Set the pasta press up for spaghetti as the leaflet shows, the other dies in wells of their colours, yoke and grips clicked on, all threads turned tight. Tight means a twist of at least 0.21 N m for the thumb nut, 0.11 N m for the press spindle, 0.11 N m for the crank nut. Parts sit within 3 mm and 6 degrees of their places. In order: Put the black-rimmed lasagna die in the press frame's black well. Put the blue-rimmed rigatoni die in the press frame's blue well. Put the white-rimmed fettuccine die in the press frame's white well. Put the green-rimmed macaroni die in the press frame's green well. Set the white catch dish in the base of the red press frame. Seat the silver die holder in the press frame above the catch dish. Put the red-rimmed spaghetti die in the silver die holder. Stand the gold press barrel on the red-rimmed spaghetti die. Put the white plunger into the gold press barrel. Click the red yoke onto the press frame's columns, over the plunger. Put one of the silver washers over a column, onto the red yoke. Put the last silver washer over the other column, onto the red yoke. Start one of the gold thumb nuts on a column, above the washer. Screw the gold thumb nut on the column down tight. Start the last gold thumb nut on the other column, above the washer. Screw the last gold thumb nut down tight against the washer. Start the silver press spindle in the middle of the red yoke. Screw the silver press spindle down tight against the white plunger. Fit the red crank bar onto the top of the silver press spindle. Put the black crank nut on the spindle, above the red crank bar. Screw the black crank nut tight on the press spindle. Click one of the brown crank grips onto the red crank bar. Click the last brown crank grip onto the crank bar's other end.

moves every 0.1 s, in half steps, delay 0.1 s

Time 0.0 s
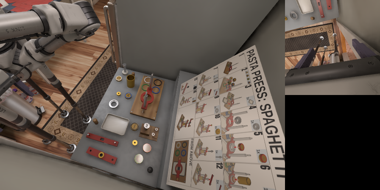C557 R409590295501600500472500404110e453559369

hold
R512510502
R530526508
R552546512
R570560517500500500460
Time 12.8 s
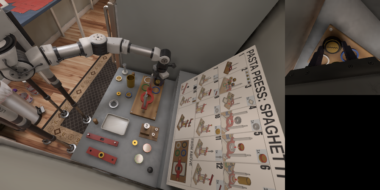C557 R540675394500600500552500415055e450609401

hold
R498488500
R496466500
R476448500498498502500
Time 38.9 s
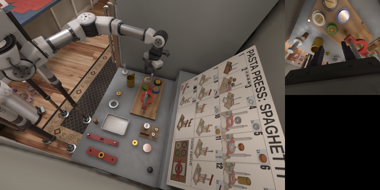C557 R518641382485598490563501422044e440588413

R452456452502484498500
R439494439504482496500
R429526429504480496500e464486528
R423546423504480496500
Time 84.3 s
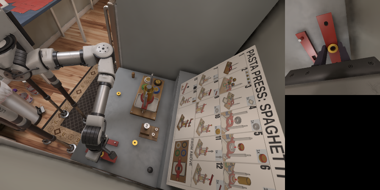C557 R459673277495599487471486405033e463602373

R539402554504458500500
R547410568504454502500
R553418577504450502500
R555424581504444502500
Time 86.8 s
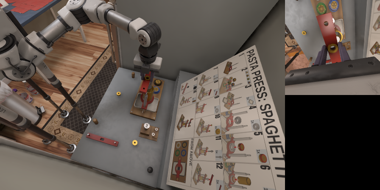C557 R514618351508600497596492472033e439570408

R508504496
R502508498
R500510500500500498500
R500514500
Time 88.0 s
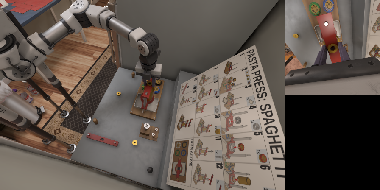C557 R517627350513599496595486472033e439575409

hold
hold
R500506500
R500512500
R500518500
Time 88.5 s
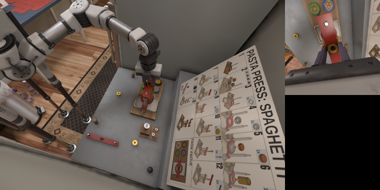C557 R517627350513599495595486472033e439575409

R500524500
R500528500
R500532500
hold
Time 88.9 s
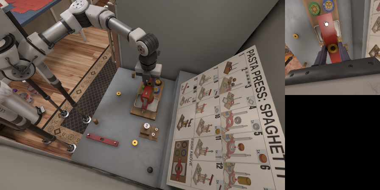C557 R517627350514599496595485472033e439575409

R500528500500502502500
R500520500
R498510500
R498508500
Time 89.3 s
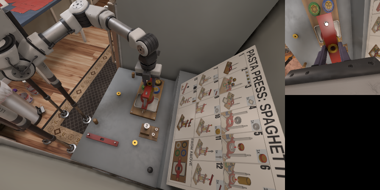C557 R517627350514599496595485472033e439575409

hold
hold
R500500500
R500494500
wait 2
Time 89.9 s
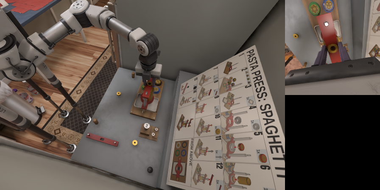C557 R517627350513599495595486472033e439575409

R500496500500502498510
R500496500500502498508
hold
hold
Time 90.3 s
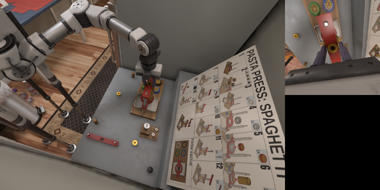C557 R517627350513599495595486472043e439575409

R500490500
R500470498
R506458482502510502500
R516458456502522502500
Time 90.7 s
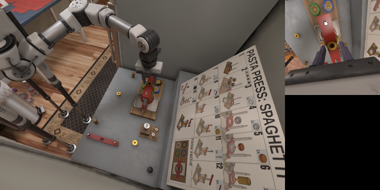C557 R517622350513599496595486471041e439573409

R525476430502536502500
R531496414504548502500
R531526412506556504483
R529560418506564504500
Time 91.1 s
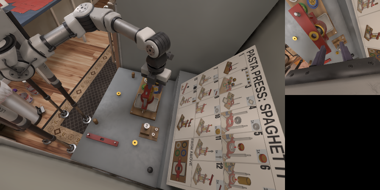C557 R523619334510599494582489443041e447573397

R523584428506570504500
R519594440506570502500
R516600450506570502500
R514604454506570504500
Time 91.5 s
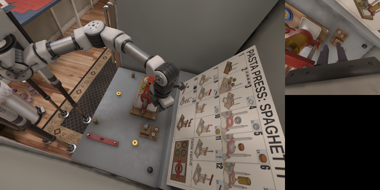C557 R527637320504600496543494410024e457583384

R512608460506568504500
R510610466506562502500
R506598476504548502500
R502574488502534502500
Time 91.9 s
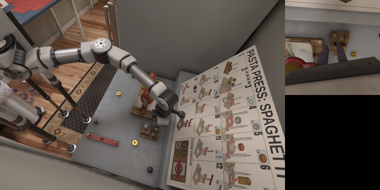C557 R530660311500600499496499400024e463596373

R502546496502520500500
R500520500
hold
hold
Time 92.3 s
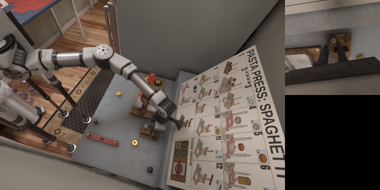C557 R531669310499600500484500401024e463602369

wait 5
R502500500
R502500502
hold
R500498502
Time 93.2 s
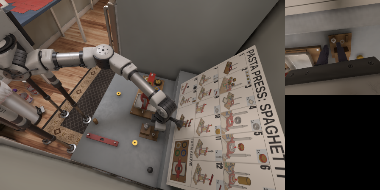C557 R531669310500600500484500401024e463602369

Re496384464
Re489318416
R506494508e485360416
Re483416436
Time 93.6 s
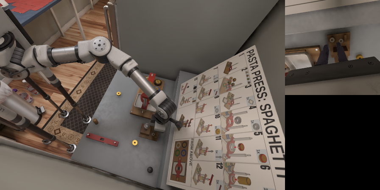C557 R530670309499600501482500402024e463586363

R508486508e488454462
R500502502500500500500
R500502500
hold
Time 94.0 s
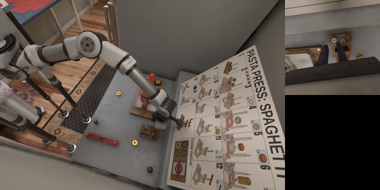C557 R531668310500600500484500401024e461574353

hold
R498522496500506500500
R498544490500510500500e508534506
R498544490500508500500e510538508
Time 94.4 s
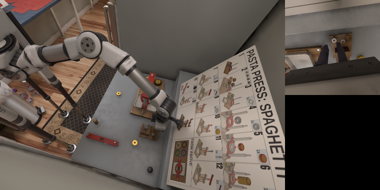C557 R531670310500600500482500402024e461575353

R498530496500504500500e506526508
R498520498e504518506
R500516498e502516506
R500510500
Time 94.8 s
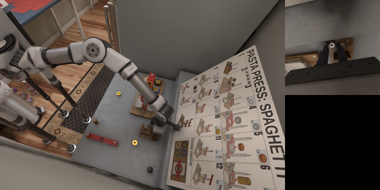C557 R530678309500600500479500402024e463581355

hold
hold
R500498500500500500488
R500500500
hold
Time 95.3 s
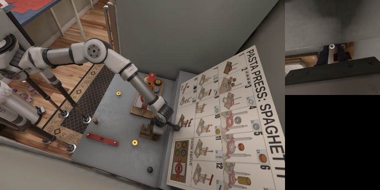C557 R530679309500600500479500402024e463583355

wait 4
R500500500500500500495
hold
hold
R500480500e498494510
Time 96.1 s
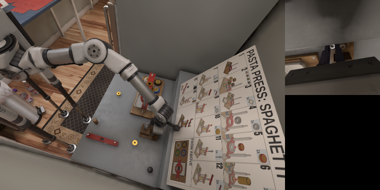C557 R530679309500600500479500402015e463583355

R500456500500498500500e494486522
R500432510500486500500e492482538
R498416522500474500500e488478552
R496404538500462500500e483476564
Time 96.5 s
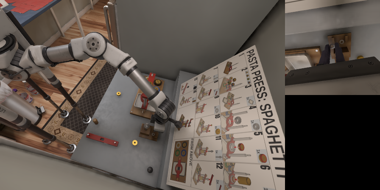C557 R530668310500600500485500401015e462580359

R494400550500454500500e479470564
R493400556498448500500e477464558
R491400558500444500500e473466554
R491402562500440502500e475482556
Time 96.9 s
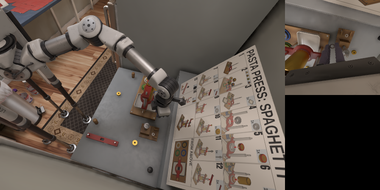C557 R529646321501600500521500402015e458573373

R491406564500440502500e479500558
R491412574500440500500e475494556
R489420582500440500500e473492554
R487434594500442500500e467484554
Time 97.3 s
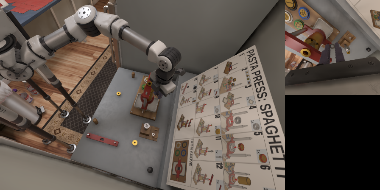C557 R527625337501600500562499421015e452570386

R485454602500446502500e461480554
R485474606500452502500e463496556
R487490600500460500500e467512556
R489508578500472500500e476514544
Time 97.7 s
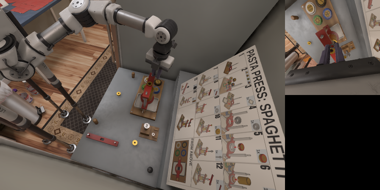C557 R524616359500600500587500451015e445567398

R494516550502482500500
R496514524502490500500
hold
hold
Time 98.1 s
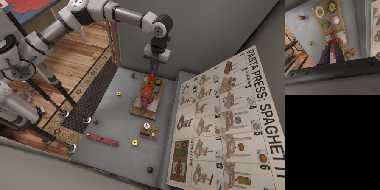C557 R522619368500600501592500462015e441569405

hold
R498508488
R494514480
R494514482
R498512492
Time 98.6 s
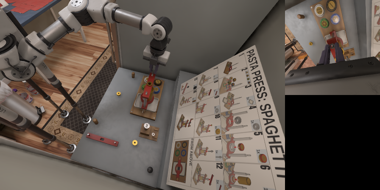C557 R522620366500600501592500462015e441570405

R500512496
R500512498
R500514500
R500514500
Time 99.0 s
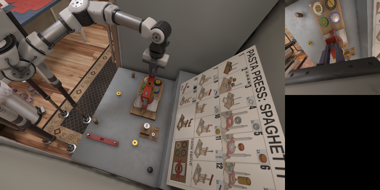C557 R521623365500600501592500462015e441571405

R500512500
R500510500
hold
hold
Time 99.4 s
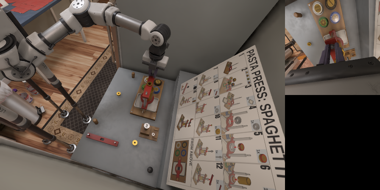C557 R521625365500600501592500462015e441572405

R500502500500500500510
R500502500500500500506
hold
hold
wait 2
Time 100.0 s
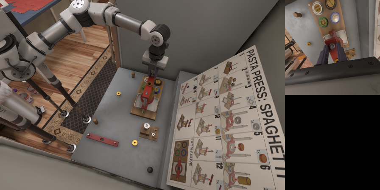C557 R521625365501600500592499462022e441572406

R500498500
R500480494500492498500
R502462484498480496500
R504462460498466492500e504490490
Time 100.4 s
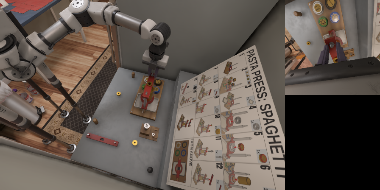C557 R522623364502600500594499466021e441571405

R507476438496452488500e510500488
R509492426496442486500e512500484
R509502422496436484487e518512482
R509508424494434482500e518508480
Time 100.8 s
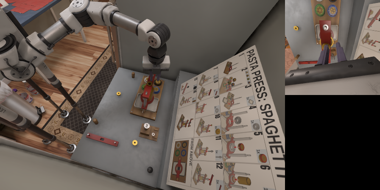C557 R523618350510599500599490503021e443570402

R509514430494434482500e514496476
R507518436494434484500e518500472
R507520438494434484500e526518470
R507522442494432482500
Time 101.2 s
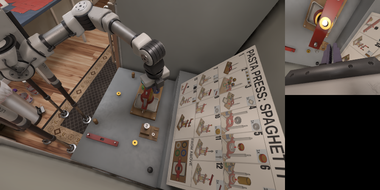C557 R524622335522597504584479551006e447571397

R505524444494432482500
R504524448494434482500
R504528450494434484500
R504532452494434484500
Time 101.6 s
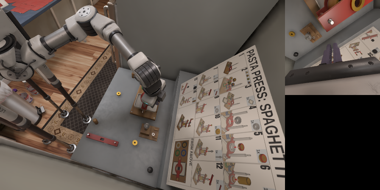C557 R525627323530595513545474585006e452571388

R502532452496434484500
R502534454496434482500
R502538454494434482500
R502542456494434482500
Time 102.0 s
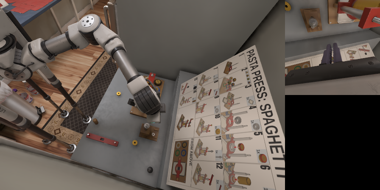C557 R526635313532592525495475597006e457573375

R500544460494434482500
R498550464494434484500
R498556466494434484500
R498564470496434482500e513536430
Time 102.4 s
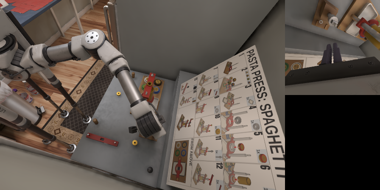C557 R526645304527590535447483583006e462579361

R498570476496434482500
R496574482494436482500
R496578488494440484500
R498568494496452488500
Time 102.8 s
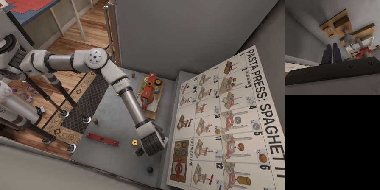C557 R526661300518588543412494547006e464589347

R498552498498468492500
R498530500498484494500
hold
hold
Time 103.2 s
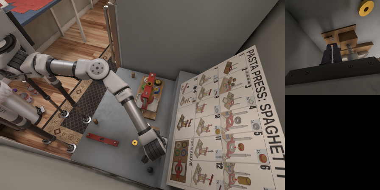C557 R525670299513588545404500528006e464597342

hold
hold
R502516512
R504532522
R506538524
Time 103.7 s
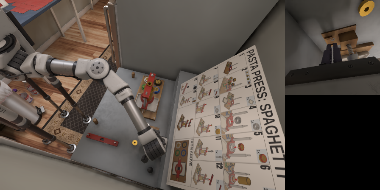C557 R526671300513588545404500528006e465597343

R504530518
R502522512
R502516506
hold
